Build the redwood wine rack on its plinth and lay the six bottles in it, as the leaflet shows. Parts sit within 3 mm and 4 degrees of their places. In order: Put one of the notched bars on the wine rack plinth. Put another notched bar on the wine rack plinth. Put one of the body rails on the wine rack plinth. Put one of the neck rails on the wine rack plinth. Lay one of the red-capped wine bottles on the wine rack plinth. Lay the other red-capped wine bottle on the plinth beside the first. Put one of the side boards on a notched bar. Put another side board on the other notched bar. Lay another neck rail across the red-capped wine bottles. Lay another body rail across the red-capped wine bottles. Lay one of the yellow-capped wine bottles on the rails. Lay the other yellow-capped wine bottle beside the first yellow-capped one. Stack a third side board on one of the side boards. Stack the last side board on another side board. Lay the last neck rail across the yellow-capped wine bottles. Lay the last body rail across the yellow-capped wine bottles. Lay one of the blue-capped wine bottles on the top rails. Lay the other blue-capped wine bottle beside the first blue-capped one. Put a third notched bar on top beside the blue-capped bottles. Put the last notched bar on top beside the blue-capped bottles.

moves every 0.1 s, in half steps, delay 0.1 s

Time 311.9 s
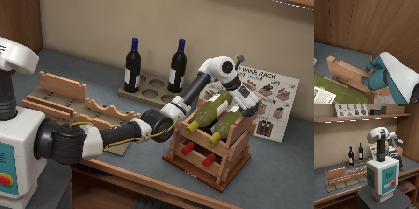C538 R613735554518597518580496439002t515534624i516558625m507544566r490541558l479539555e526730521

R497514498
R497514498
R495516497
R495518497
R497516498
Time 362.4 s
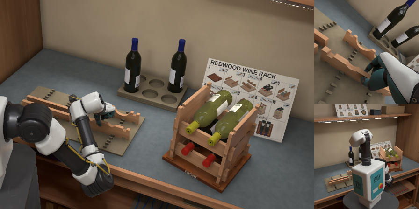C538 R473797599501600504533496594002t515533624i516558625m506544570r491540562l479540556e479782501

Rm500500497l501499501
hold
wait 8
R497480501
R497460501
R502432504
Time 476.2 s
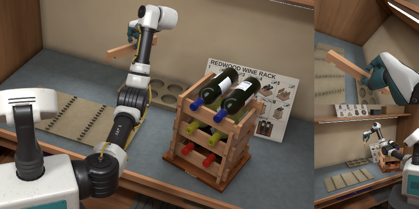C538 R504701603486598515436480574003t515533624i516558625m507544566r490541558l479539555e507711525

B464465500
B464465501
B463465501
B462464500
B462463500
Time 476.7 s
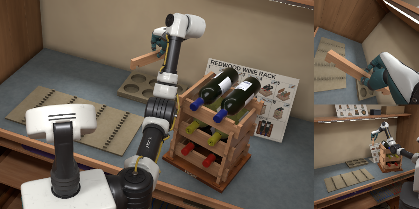C538 R527701592486598515436479574003t515533624i516558625m507544566r490541558l479539555e530711514

B462463500
B462464500
B462464500
B464465501
B465466500
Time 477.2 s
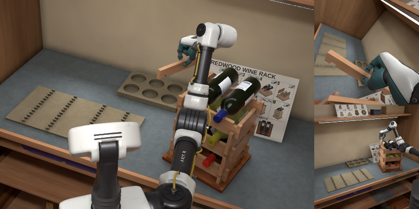C538 R552701580486598515436479574003t515533624i516558625m507544566r490541558l479539555e555711502

B466467500
B466468500
B468469501
B469471500
B471472500
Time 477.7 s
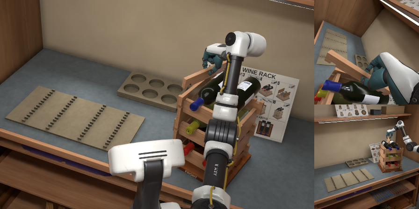C538 R574701569486598515436479574003t515533624i516558625m507544566r490541558l479539555e577711491

B473474500
B475475501
B477478500
B479480500
B481483500
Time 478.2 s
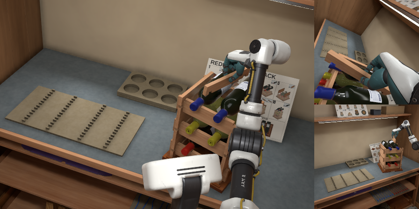C538 R591701561486598515436479574003t515533624i516558625m507544566r490541558l479539555e594711483

B484485501
B487488500
B490490500
B492492500
B495495500
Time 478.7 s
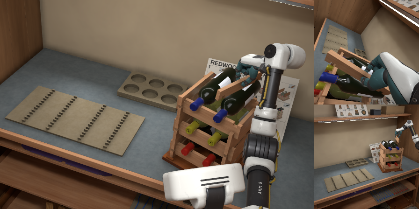C538 R601701556486598515436479574003t515533624i516558625m507544566r490541558l479539555e604711478

hold
hold
hold
hold
hold
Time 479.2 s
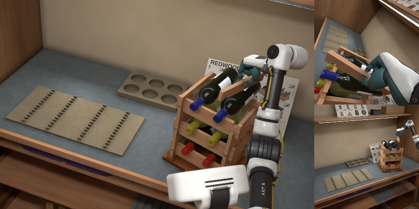C538 R602700555486598515436480574003t515533624i516558625m507544566r490541558l479539555e606711477

hold
hold
hold
hold
R506506499500496500500
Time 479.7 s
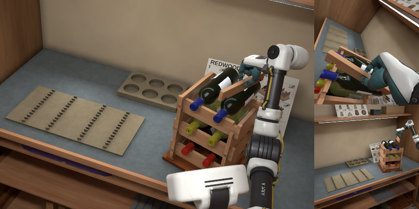C538 R602701555486598515436479574003t515533624i516558625m507544566r490541558l479539555e606711477

R517516500498492499500
R532532500498488496500
R540540498498484496500
R543548493498480496500
R541550489497478498500
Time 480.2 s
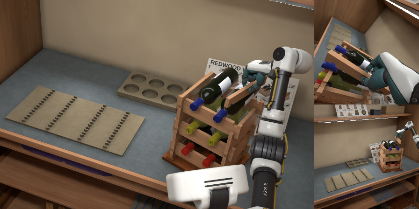C538 R608707556487598512429482568003t515533624i516558625m507544566r490541558l479539555e609711476

R528550487498480496500
R511546488498484496500
R499528490499488497500
R497510493
hold
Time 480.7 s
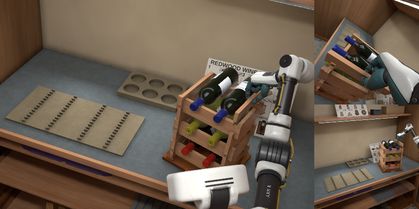C538 R613718554488599509420485558003t515533624i516558625m507544566r490541558l479539555e613713475

hold
R497496493
hold
R496504495
R496514495499502497500
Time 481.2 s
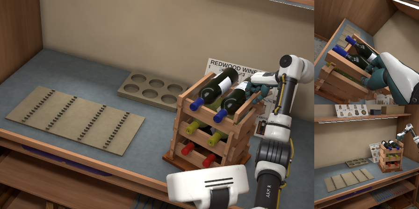C538 R613718554487599509420485558003t515533624i516558625m507544566r490541558l479539555e613713475

R496524495
R497526493
R499522494
R499516494
R498514496
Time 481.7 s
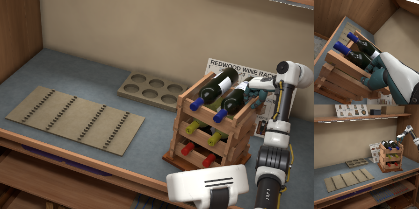C538 R613724554489599509420486559003t515533624i516558625m507544566r490541558l479539555e615719474

R498516496
R498518496
R498520496
R498516496
hold
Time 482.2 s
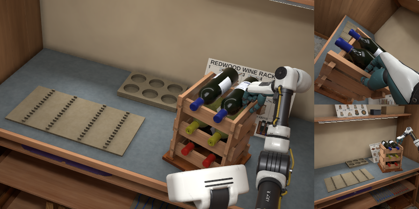C538 R613729554489599509420486559003t515533624i516558625m507544566r490541558l479539555e616724473

hold
hold
Rt500496500i500502500l500499501
hold
Ri500502500
Rt501496500
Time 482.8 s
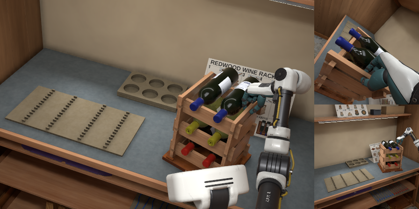C538 R613730554489599509420486559005t515531624i516559625m507544566r490541558l479538555e617725473

Rt499495500i499503500
Rt498495500
R498498496i499503501
Rt499499500i499504501
hold
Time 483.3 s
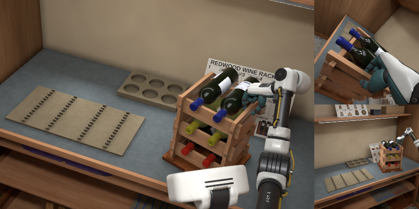C538 R613730554489599509420486559012t514525624i516559625m507544566r490541558l479538556e617725473

Ri499504501
hold
hold
hold
R498482496t502493500i500516499m500499505r500500508l500501503
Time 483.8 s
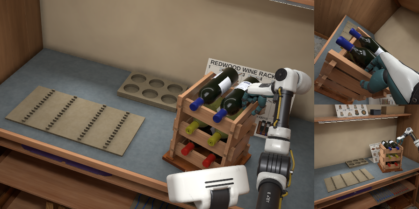C538 R613730554489599509420485559013t513525624i515561626m507544566r490541558l479538556e617725473

R498468496t502489500i500523499
R494450494503500499500i500525498r500500507
R492444490507500500500t500495500i500522499m499500505r500500502l501501501
R490446483514500500500i500518499r500500501l501500501
R489456473520502499500
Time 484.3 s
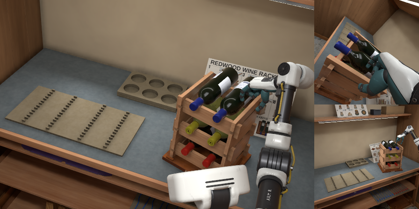C538 R613721553489599512421484559034t515514624i516585624m506543573r490540566l479539559e616721474

R492458458523502498500i499497501l500500501
R492454444523500498500i499490502
R491446431518498498500i499489502
R488444425514498497500
R488448429511500495500i500497500
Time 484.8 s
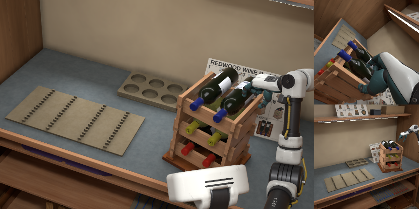C538 R611711543491595528420476555033t515514625i515581626m506543574r490540566l479539560e627730468

R489460442508500496500
R490476464
hold
hold
hold
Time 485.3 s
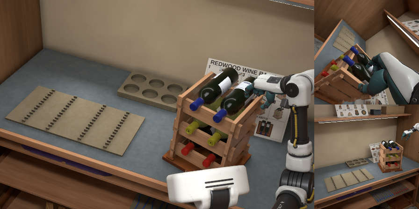C538 R610705534493594533420475554032t515515625i515580625m506543574r490540566l479539560e635730462

hold
Rt500493500i500506500
Rt500481500i500518500
Rt500475499i500524499
Rt500480498i500519498
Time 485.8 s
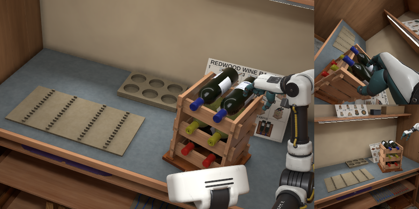C538 R610705534492594532420475554049t515503625i515592626m506543574r490540566l479539560e635730462

Ri501509498
hold
hold
hold
hold
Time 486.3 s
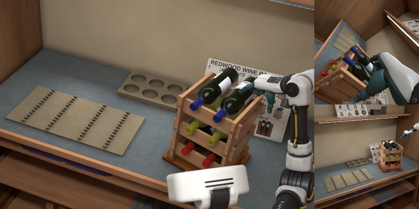C538 R610705534492594532420475554071t515488623i515605624m506543574r490540566l479539560e635730463

hold
hold
hold
hold
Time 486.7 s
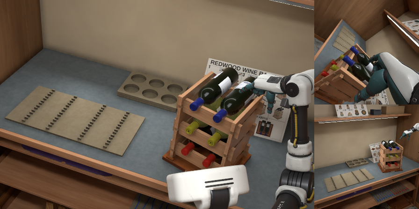C538 R610705534492594532420475554071t515488623i515605624m506543574r490540566l479539560e635730463

hold
hold
hold
hold
hold
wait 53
done
